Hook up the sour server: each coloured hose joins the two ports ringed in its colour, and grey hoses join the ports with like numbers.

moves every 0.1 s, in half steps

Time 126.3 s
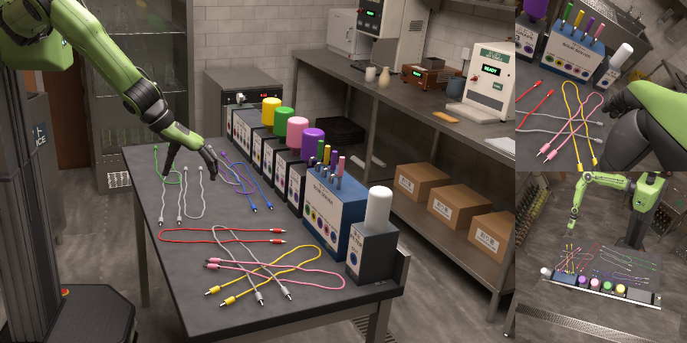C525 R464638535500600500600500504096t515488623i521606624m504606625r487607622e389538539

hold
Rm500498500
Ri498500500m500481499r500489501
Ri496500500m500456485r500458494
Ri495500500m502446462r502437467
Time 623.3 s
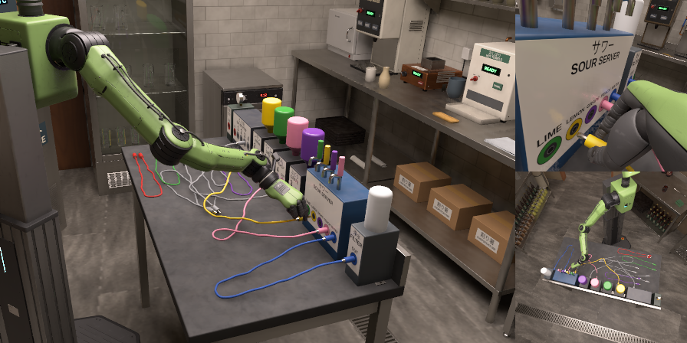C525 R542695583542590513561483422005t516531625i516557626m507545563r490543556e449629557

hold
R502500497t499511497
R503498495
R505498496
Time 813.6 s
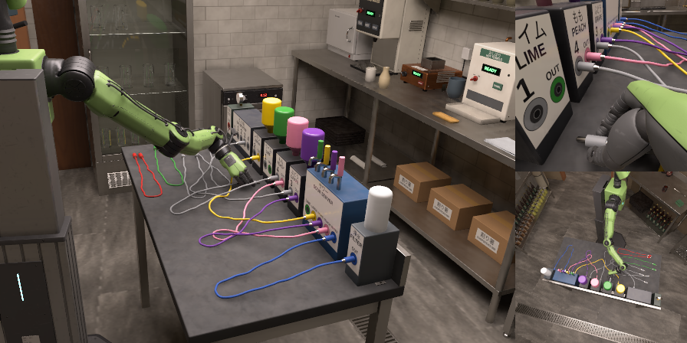C525 R502711671554582520535500406006t517532625i515562625m507543574r490540566e438651621

Rt499505499i501495500
Rt499502499i500499500
Rt499509497i501492497m500500498r500500499
Rt500515495i502487495m500500497r500500497
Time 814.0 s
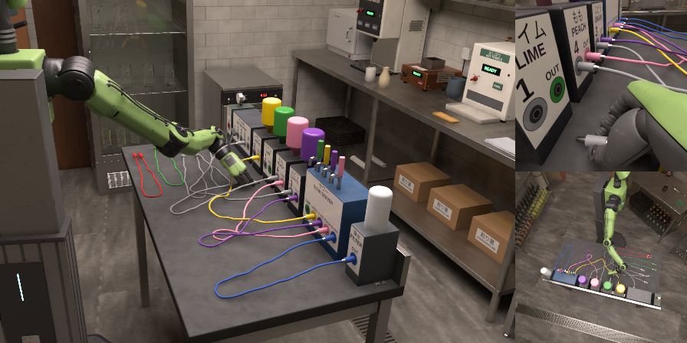C525 R502711670554582520535500406004t517533624i516560625m507544574r490540566e438651621

Rt500516495i502486495m500500497
Rt500510497i501492498m500500497r500500497
Rt500508498i501493498m500500497r500500497
Rm500500497r500500497
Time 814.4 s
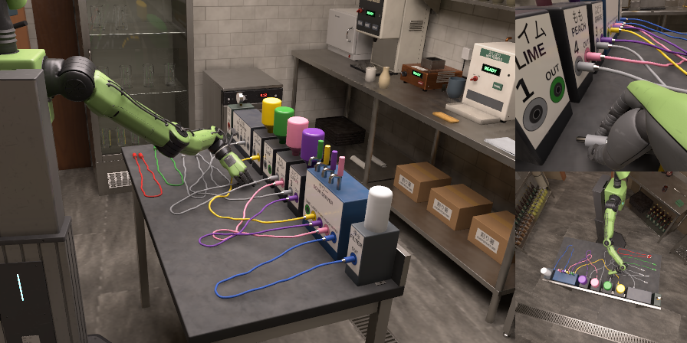C525 R502711670554582520535500406003t517534624i516560625m507544570r490540562e438651621

Rm500500497r500500497
hold
R500488500501498496500t499509497m500500497r500501497
R503464502501496491500
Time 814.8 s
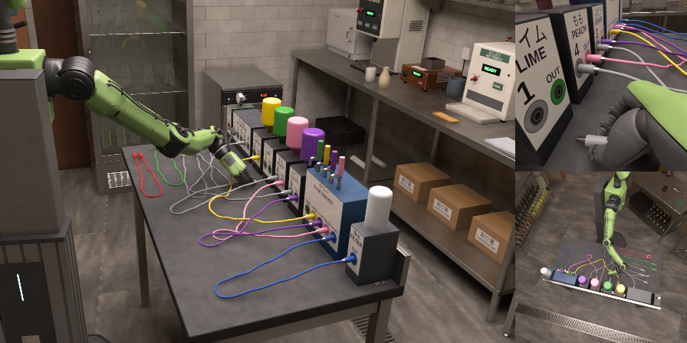C525 R502709671556581520536499407003t516534624i516560625m507544566r490541558e439651620

R498438506503492485500t500509497m500500497
R488420511503488481500i501492497m500500497r500501499
R470418516507486483500t501510497i501491497m500501498
R451422523509484487500t502512496i502489496r499501499
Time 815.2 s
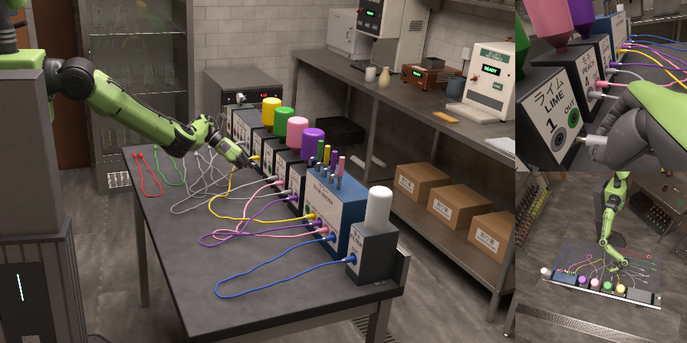C525 R498692674563572529544498410003t516534624i516560625m507545563r490542557e445648613

R437434530511484491500t502514496i502487496
R431450536516484498500t502516495i502485495r500501499
R433466540517486504500t502518494i503483494
R441480538514490507500t502519493i503481492
